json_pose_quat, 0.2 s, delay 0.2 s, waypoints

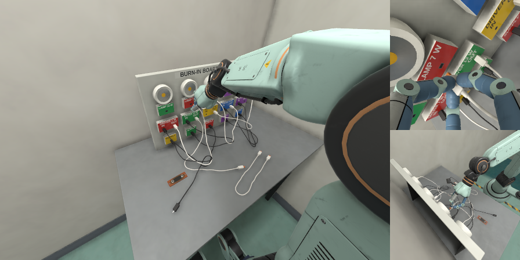R 531 -123 1055, 72 -3 -69, -69 1 -72, 7, tips 0 -8 143, 12 4 144, -13 4 144. Base. Head -31 39. Camera 75 165 1344, 66 -41 -63, -52 -85 0
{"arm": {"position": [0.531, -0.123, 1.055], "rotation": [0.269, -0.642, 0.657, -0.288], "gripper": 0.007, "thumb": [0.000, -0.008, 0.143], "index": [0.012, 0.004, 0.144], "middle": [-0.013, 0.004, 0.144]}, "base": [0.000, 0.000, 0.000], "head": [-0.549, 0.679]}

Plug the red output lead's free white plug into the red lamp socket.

{"arm": {"position": [0.537, -0.122, 1.051], "rotation": [0.268, -0.646, 0.655, -0.285], "gripper": 0.000, "thumb": [0.000, -0.003, 0.140], "index": [-0.008, 0.000, 0.133], "middle": [0.008, 0.000, 0.133]}, "head": [-0.535, 0.686]}
